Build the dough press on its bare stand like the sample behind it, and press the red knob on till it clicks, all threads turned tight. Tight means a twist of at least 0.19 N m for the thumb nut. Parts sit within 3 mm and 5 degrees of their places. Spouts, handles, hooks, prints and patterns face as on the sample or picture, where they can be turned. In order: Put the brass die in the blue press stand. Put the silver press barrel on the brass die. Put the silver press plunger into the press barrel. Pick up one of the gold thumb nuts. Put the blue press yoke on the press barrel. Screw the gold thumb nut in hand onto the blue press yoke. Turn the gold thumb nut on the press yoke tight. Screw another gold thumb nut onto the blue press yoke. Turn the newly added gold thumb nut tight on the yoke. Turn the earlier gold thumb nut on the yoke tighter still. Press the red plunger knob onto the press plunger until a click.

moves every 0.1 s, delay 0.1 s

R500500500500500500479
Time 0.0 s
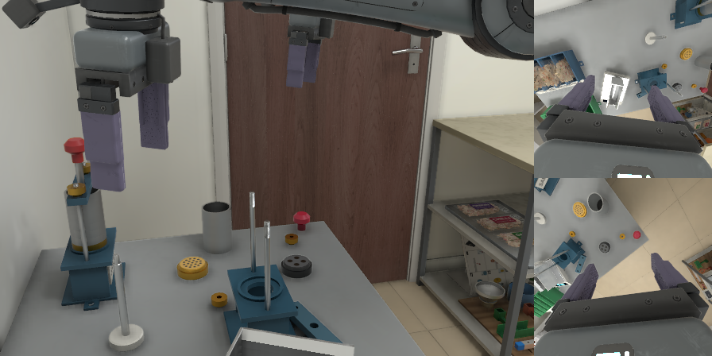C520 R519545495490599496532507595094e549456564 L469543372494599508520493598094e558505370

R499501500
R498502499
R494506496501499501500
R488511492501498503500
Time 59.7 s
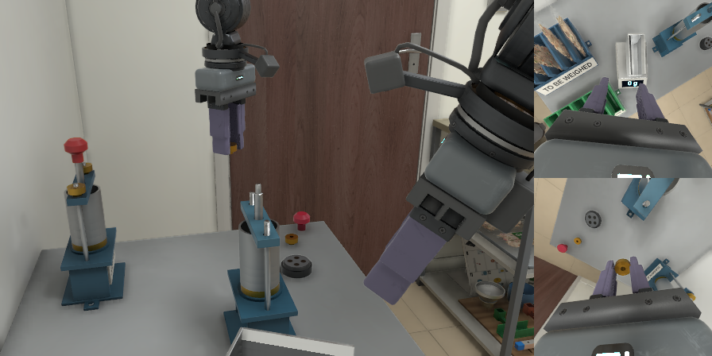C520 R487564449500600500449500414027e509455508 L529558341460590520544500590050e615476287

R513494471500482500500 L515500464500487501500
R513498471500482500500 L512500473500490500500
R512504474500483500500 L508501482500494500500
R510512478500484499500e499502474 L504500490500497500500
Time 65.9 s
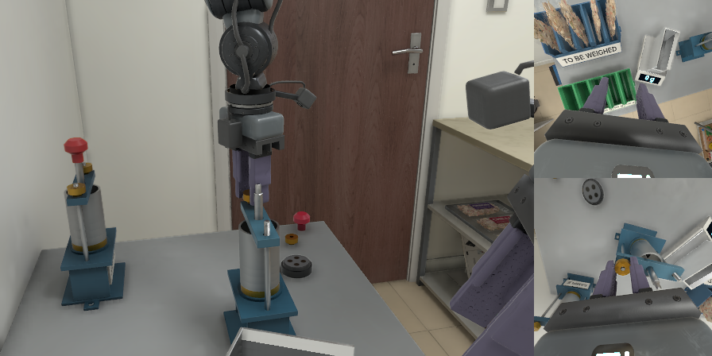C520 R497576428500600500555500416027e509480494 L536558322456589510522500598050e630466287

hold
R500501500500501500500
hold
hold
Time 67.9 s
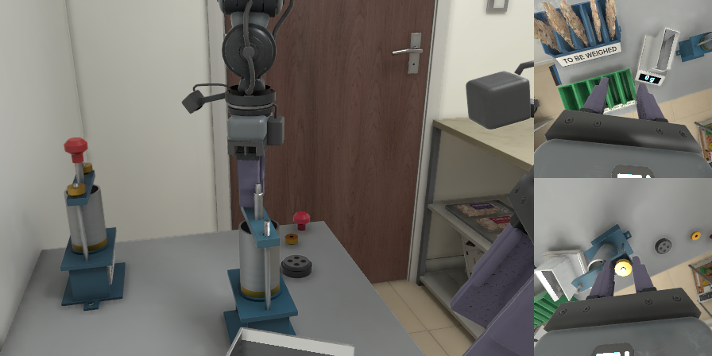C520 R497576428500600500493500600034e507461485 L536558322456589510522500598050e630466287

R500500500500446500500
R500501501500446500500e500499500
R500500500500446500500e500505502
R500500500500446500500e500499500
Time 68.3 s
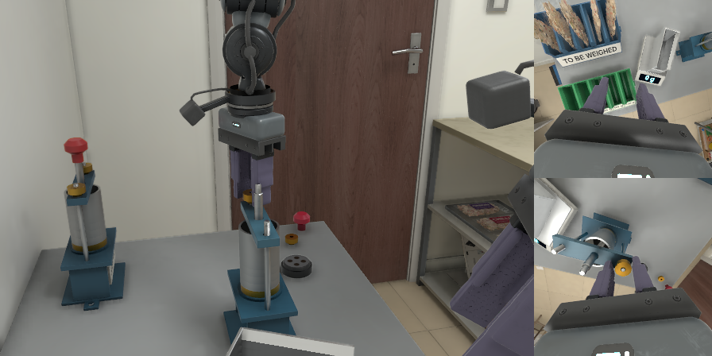C520 R497576428500600500421500562034e507460484 L536558322456589510522500598050e630466287

R500499500500446500500e500499500 L500500500
R500500499500446500500e500499499
R500501500500446500500e500501500
R500500500500446500500e500503501
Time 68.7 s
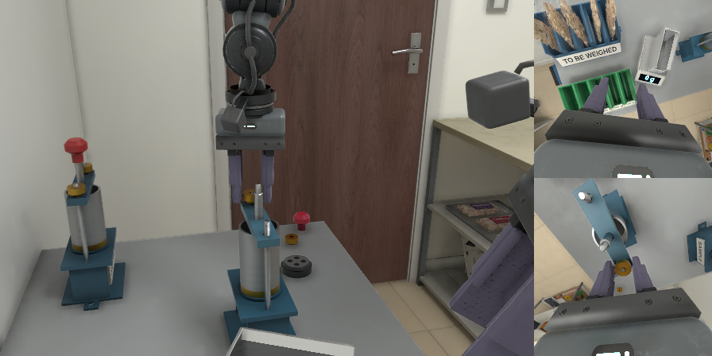C520 R497576428500600500401500483034e507459484 L536558322456589510522500598050e630466287

R500499500500446500500e500498500
R499500500500448500500e500500500
R500500500500456500500
R500500500500468500500
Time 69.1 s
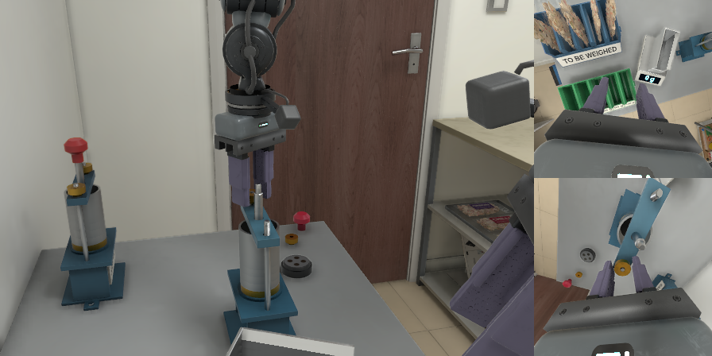C520 R497576428500600500435500424034e507459484 L536558322456589510522500598050e630465287

R500500500500483500500
hold
R500500500500499500500
hold
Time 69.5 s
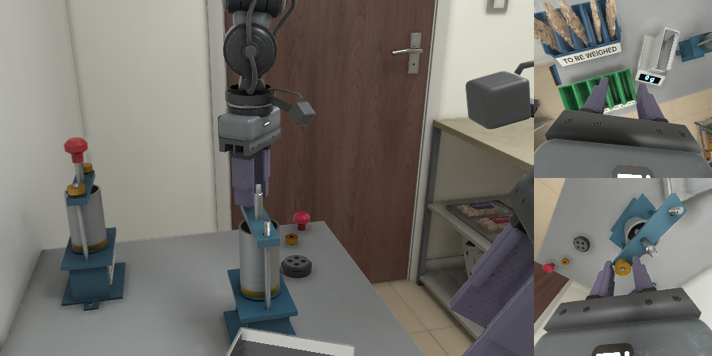C520 R497576428500600500454500411034e507457483 L536558323456589510522500598050e630465287

hold
R500500500500504500486
R501500500500511500500
R501500500500529499500
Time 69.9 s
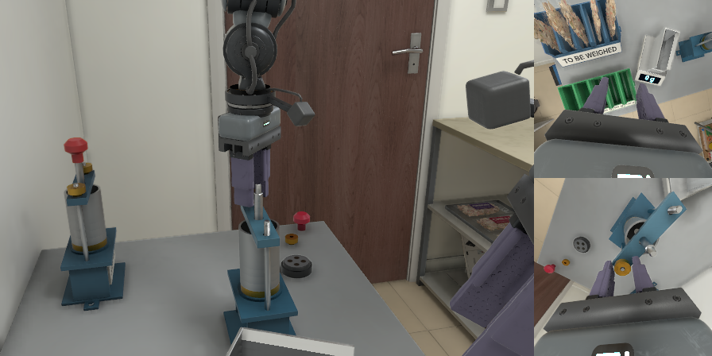C520 R497576428500600500450500413034e507458483 L536558322456589510522500598050e630465287

R500500500500546499500
R500500500500553500500
R500500500500554500500
R500500500500554500500
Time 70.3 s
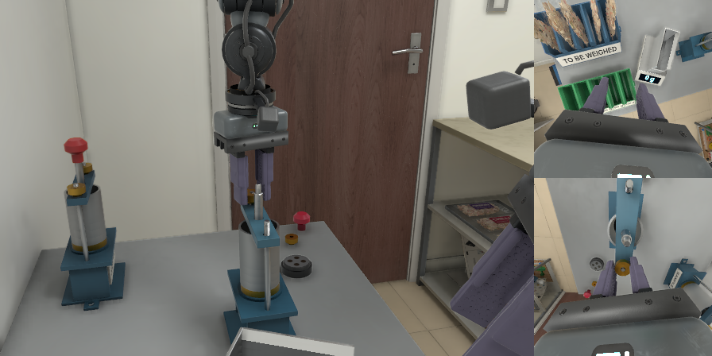C520 R497576428500600500406500465027e507463487 L536558322456589510522500598050e630465287

R500500500500554500504
R500500500500554500500
R500500500500554500500e501512506
R500500500500554500500
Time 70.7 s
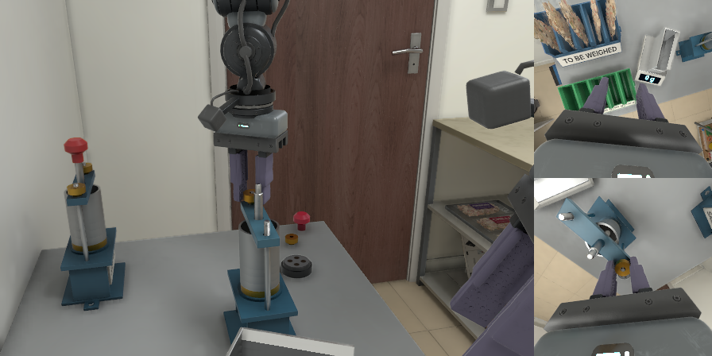C520 R497576428500600500417500555027e507472491 L536558322456589510522500598050e630465287

R500500500500554500500
R500500500500554500500
R500500500500554500500
R500500500500554500500
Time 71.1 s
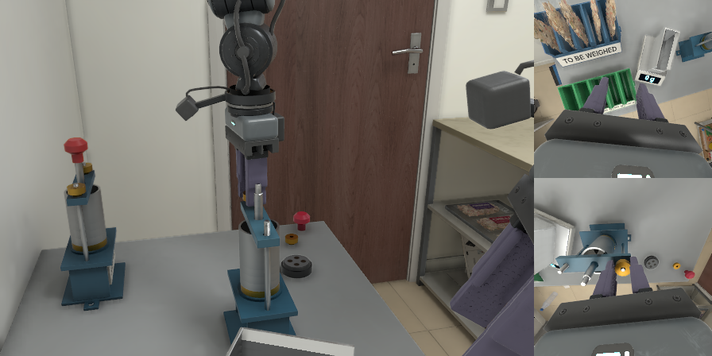C520 R497576428500600500485500599027e508478494 L536558322456589510522500598050e630465287

R500500500500554500500e501507501
R500500499500554500500e500500500
R500500499500554500500e500500500
R500501499500554500500e500499500
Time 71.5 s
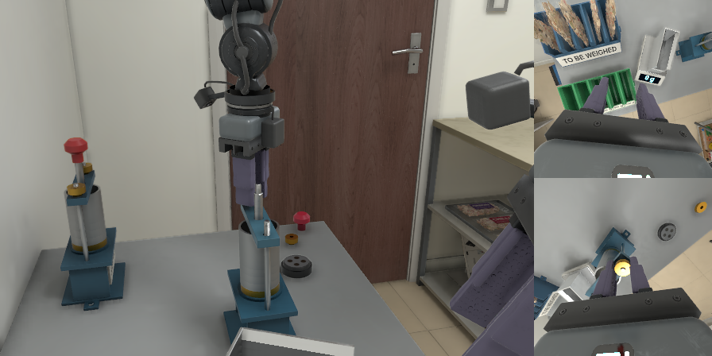C520 R497576428500600500564500577027e509480494 L536558323456589510522500598050e630466287

R500501499500554500500e500500499
R500501499500554500500e500499500
R500501499500554500500e500501499
R500501499500554500500e500500500
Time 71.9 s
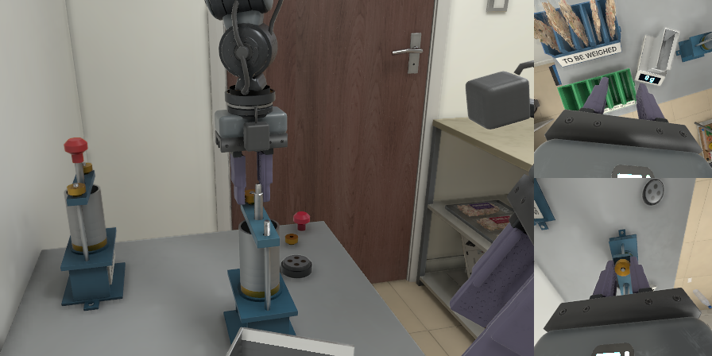C520 R497576428500600500600500505027e509480494 L536558323456589510522500598050e630466287

R500501499500555500500
R500501499500555500500e500500499
R500501499500553500500
R500501499500543500500e501504501
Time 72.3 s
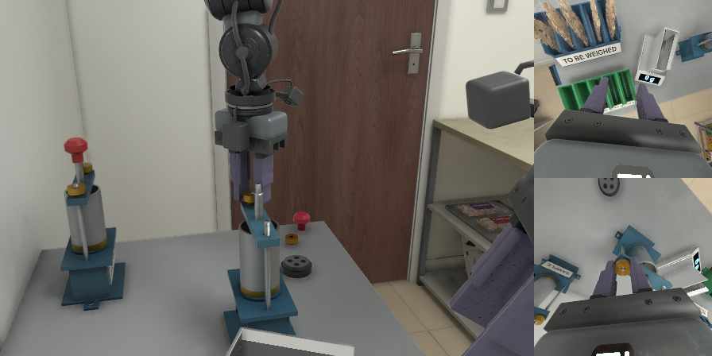C520 R497576428500600500571500429027e509481494 L536558323456589510522500598050e630466287

R500500499500532500500
R500500499500517500500
R499500499500505500500
hold
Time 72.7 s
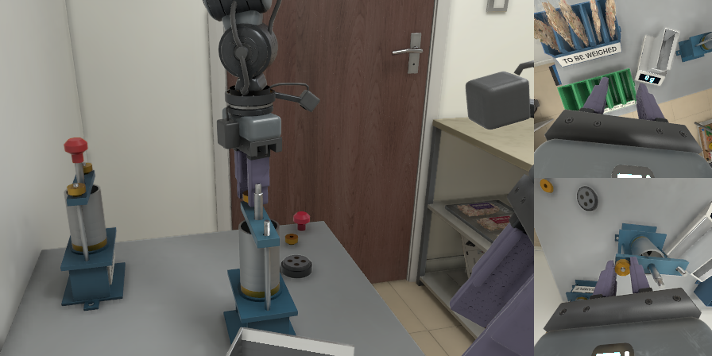C520 R497576428501600500547500412027e509482495 L536558323456589510522500598050e630466287

hold
R500500499500496501510
R500500499500489501507
R500500499500471500500
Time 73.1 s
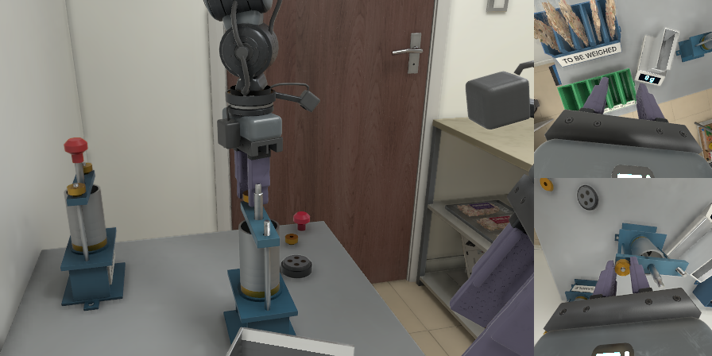C520 R497576428500600500553500415033e509482495 L536558323456589510522500598050e630466287

R500500500500454500500
R499500501500447500500e497486495
R500500501500446500500
R500500500500446500500
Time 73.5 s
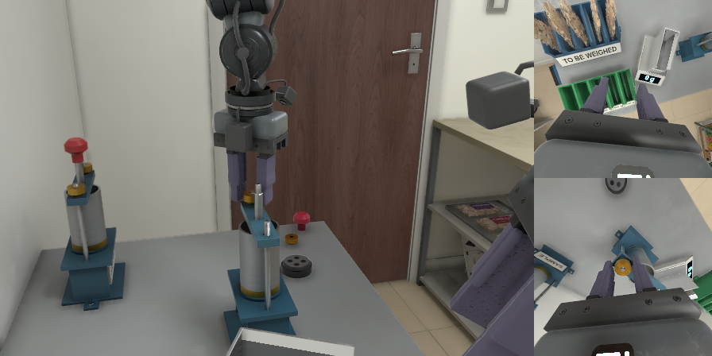C520 R497576428500600500594500466034e508478494 L536558323456589510522500598050e630466287

R500500500500446500500
R500500499500446500500e498484492
R500500500500446500500
R500499500500446500500
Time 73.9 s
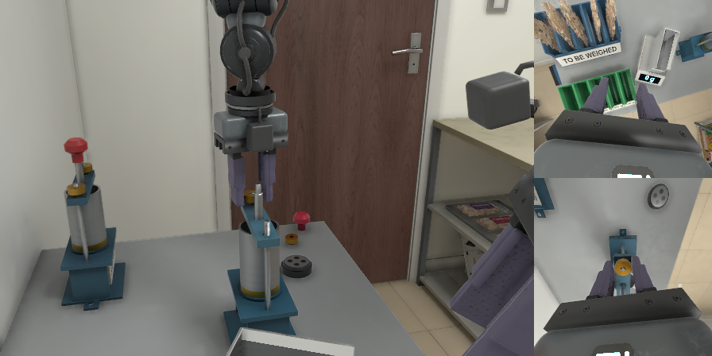C520 R497577428500600500588500547034e507472491 L536558323456589510522500598050e630466287

R500499500500446500500
R500500500500446500500e499483490
R500500500500446500500
R500500500500446500500
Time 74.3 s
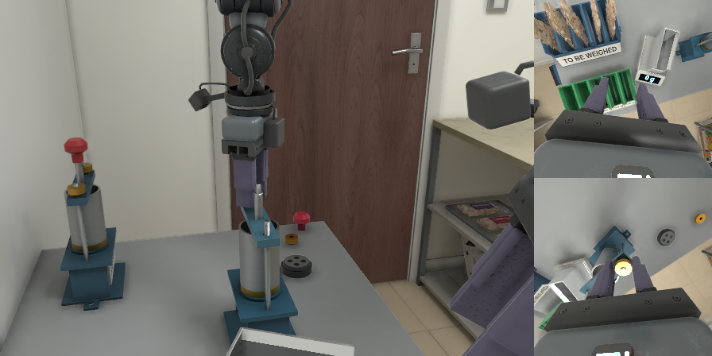C520 R497576428500600500514500599034e507463487 L536558322456589510522500598050e630466287

R500500500500446500500
R500499500500446500500e501492494
R500499500499446500500e500498501
R500500501500446500500e500499500
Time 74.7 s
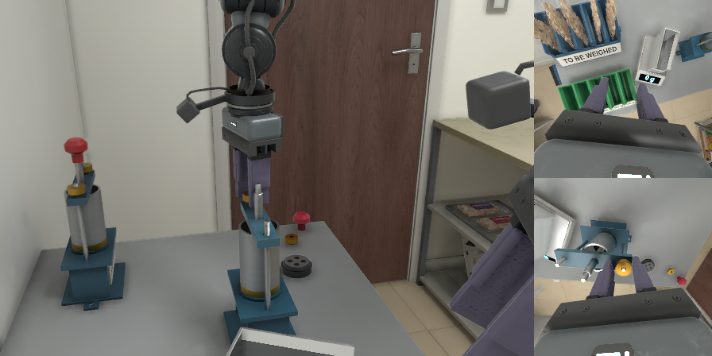C520 R497576428500600500436500577034e507460485 L536558322456589510522500598050e630466287

R500500500500446500500e500499499
R500500500500446500500e500498500
R500500500500446500500e500499500
R500500500500446500500e500503501
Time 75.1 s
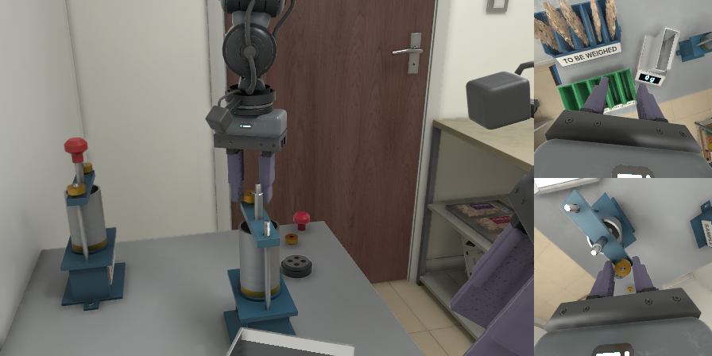C520 R497576428500600500400500504034e507459484 L536558323456589510522500598050e630466287

R500500499500446500500e500499499
R500500500500446500500e500497499
R500500500500448500500
R500500500500457500500
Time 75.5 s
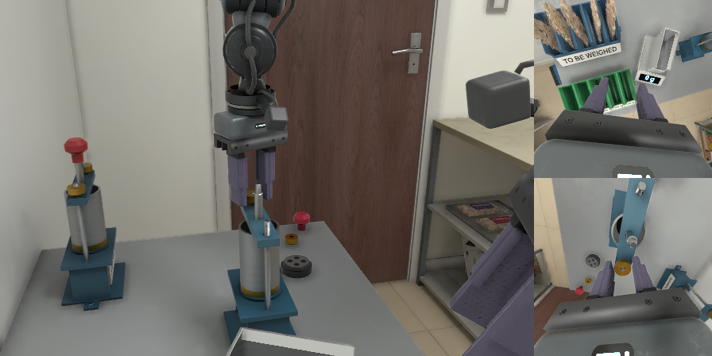C520 R497576428500600500429500429034e507458483 L536558323456589510522500598050e630465287

R500499500500468500500
R500500500500482500500
R500500500
hold
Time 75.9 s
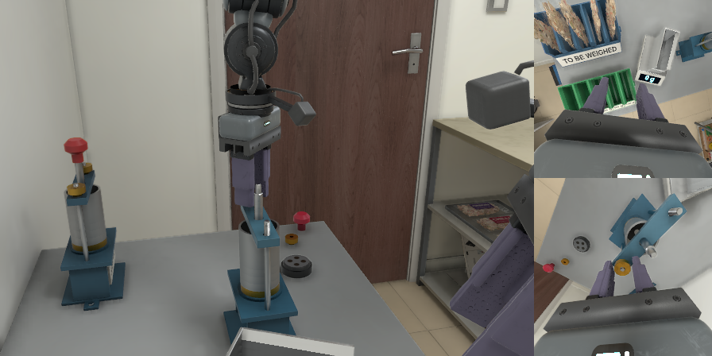C520 R497576428500600500454500411034e508455481 L536558323456589510522500598050e630465287

hold
R500500500500504500486
R500500500500511500500
R500500500500529500500
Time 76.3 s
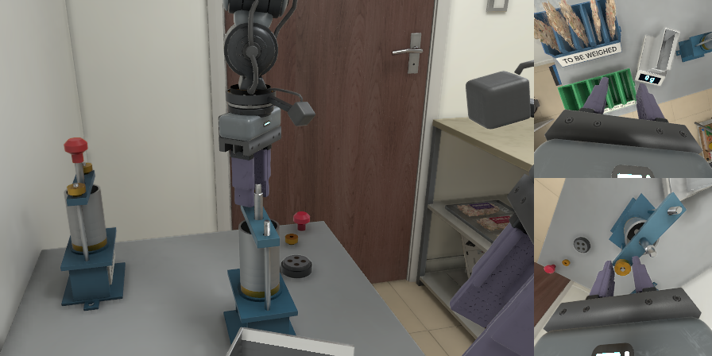C520 R497576428500600500450500413034e508455481 L536558322456589510522500598050e630465287

R500500500500546500500
R499500500500552500500
R499500500500553500500
R500500500500554500500
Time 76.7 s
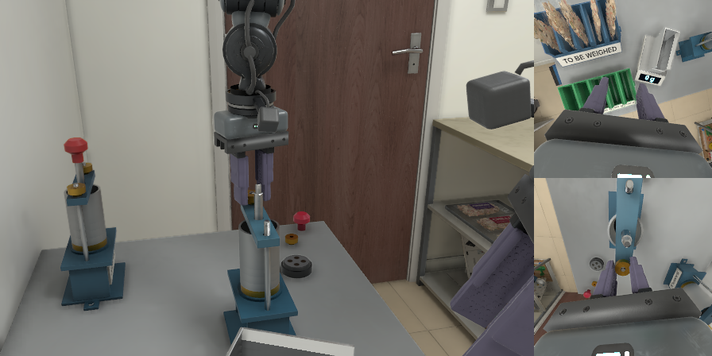C520 R497576428500600500403500475026e507463486 L537558322456589510522500598050e630465287

R500500500500554500500
R500500500500554500500
R500500500500554500500
R500500500499554500500
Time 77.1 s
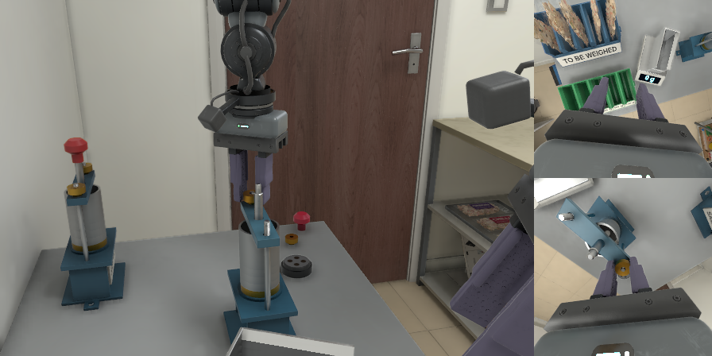C520 R497576428500600500416500555026e507470490 L536558322456589510522500598050e630465287

R500500500500554500500e501512505
R500500500500554500500
R501500500500554500500
R501500500500555500500
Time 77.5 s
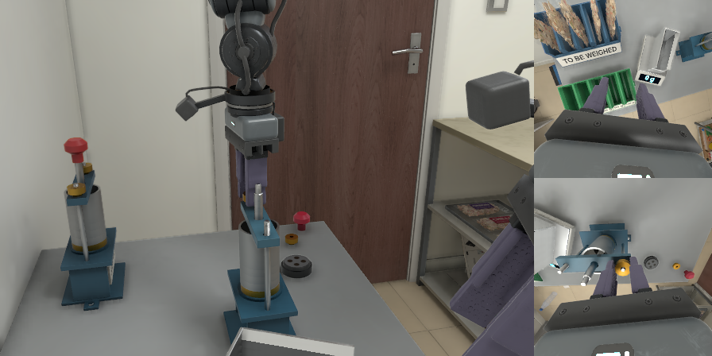C520 R496576428500600500475500597026e508475492 L536558322456589510522500598050e630466287

R501500500500554500500
R501500499500554500500e502509503
R501500499500554500500e500500500
R501500499500554500500e500499500
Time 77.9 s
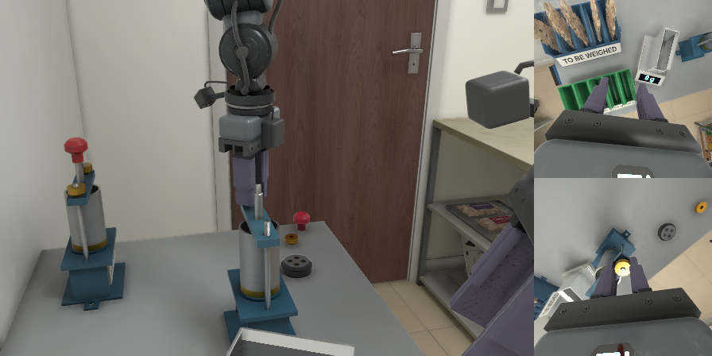C520 R497576428500600500564500577026e509480494 L536558323456589510522500598050e630466287

R501500499500554500500e500498500
R500500499499554500500e500500500
R500500499499554500500e500500501
R500500499500554500500e500500500
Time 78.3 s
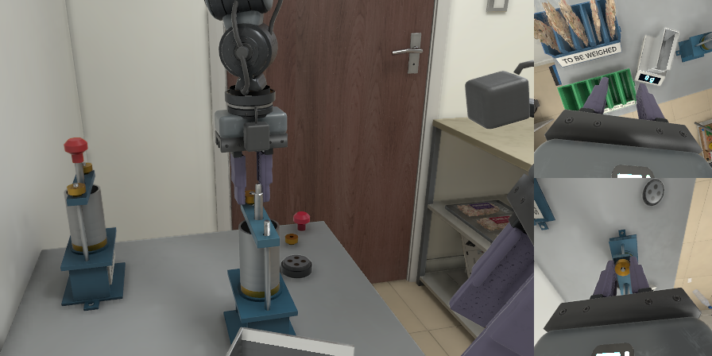C520 R497576428500600500600500505026e509480494 L536558323456589510522500598050e630465287

R500500499500554500500e500500501
R500500499500555500500e500502500
R500500499500553500500e500499500
R499500499500543500500
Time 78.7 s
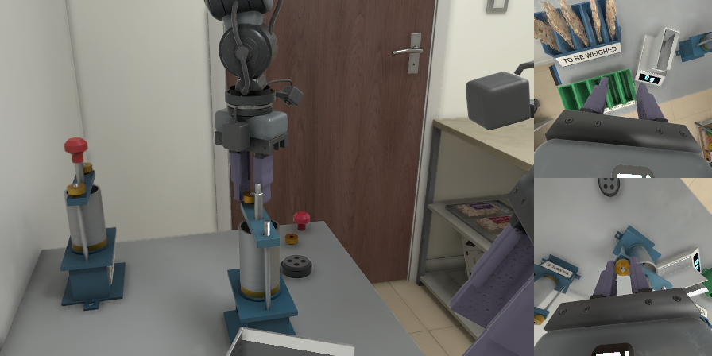C520 R497576428500600500577500437026e509480494 L536558323456589510522500598050e630466287

R499500499500532501500e501503502
R499500499499518501500
hold
hold
